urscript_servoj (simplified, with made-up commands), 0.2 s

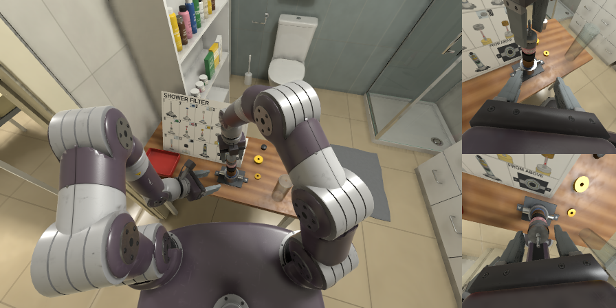R joints -27 24 28 89 -1 39 -163, 427 -3 180, 0 -1 -100, 18 -98 1, 60. L joints 10 -5 64 124 119 54 -4, 323 74 176, 47 -64 -61, -81 -59 -1, 64. Torso joints 732. Base. Head 0 56. Camera 13 1 816, 56 0 -83, 0 -100 0
right: servoj([-0.4725, 0.4218, 0.4834, 1.5487, -0.0108, 0.6885, -2.8467])
right: rq_move(92)
left: servoj([0.1671, -0.0835, 1.1101, 2.1723, 2.0780, 0.9363, -0.0725])
left: rq_move(81)
set_torso([0.732])
set_base([0.000, 0.000, 0.0000])
set_head([-0.0017, 0.9777])

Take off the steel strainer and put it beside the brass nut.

right: servoj([-0.4748, 0.4209, 0.4839, 1.5491, -0.0138, 0.6860, -2.8421])
right: rq_move(190)
set_head([-0.0007, 0.9762])
